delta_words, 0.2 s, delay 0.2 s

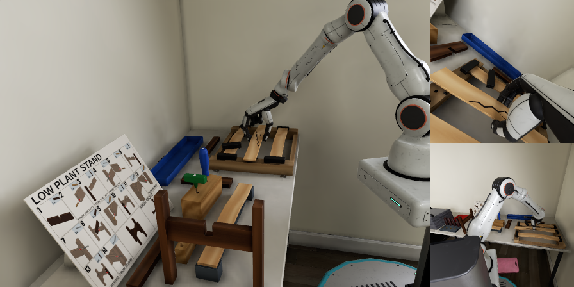R 166 526 1408, -1 100 3, -96 -2 27, 45, tips 22 34 177, 34 99 178, 9 100 178, -14 58 83, -30 58 75. Camera 614, -2 36 93, 100 5 0

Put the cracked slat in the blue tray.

R left 44 up 57 near 10 tipaway 3 tipleft 12 close 15t501519496i499489498m499491497r500502497l500501498
